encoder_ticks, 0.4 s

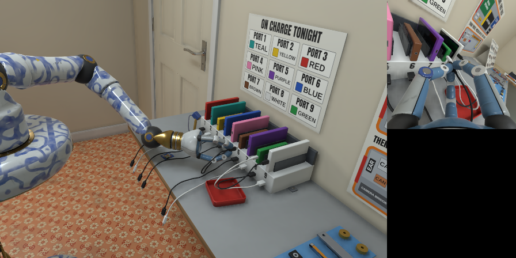R joints -46 97 -54 100 -111 39 -60, 665 -158 887, 77 -63 0, -63 -77 -1, 4, tips 0 -5 145, 11 4 147, -12 5 146. Torso joints 577. Base. Camera 198 -784 1367, 42 77 -47, 89 -46 4
1527,3156,1429,3185,788,2491,1369,4,0,-5,145,11,4,147,-12,5,146,577,0,0,2048

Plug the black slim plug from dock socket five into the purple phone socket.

1568,3175,1411,3089,835,2472,1285,0,0,2,141,-3,-2,139,2,-1,139,577,0,0,2048
